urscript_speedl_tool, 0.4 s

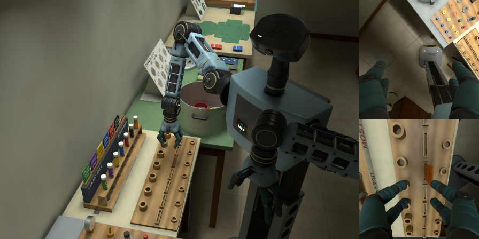R -25 1038 1235, -1 100 0, 98 1 -19, 41, tips 19 -29 131, 19 28 131, -19 29 131, -19 -28 131. L 202 664 577, 0 100 0, -59 0 81, 112, tips 19 66 131, 19 -66 131, -19 -66 131, -19 66 131. Base. Camera 1189, 1 59 81, 100 -2 0

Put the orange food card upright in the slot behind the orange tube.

speedl(in_tool([0.007, 0.016, 0.060, -0.01, 0.00, -0.01]), a=5) # right
rq_move(161) # right
set_thumb([0.000, 0.000, 0.000]) # right
set_index([0.000, 0.000, 0.000]) # right
set_middle([0.000, 0.000, 0.000]) # right
set_ring([0.000, 0.000, 0.000]) # right
speedl(in_tool([-0.001, 0.002, 0.000, 0.00, 0.00, 0.00]), a=5) # left
rq_move(0) # left
set_thumb([0.000, 0.000, 0.000]) # left
set_index([0.000, 0.000, 0.000]) # left
set_middle([0.000, 0.000, 0.000]) # left
set_ring([0.000, 0.000, 0.000]) # left
set_base([0.000, 0.000, 0.000])
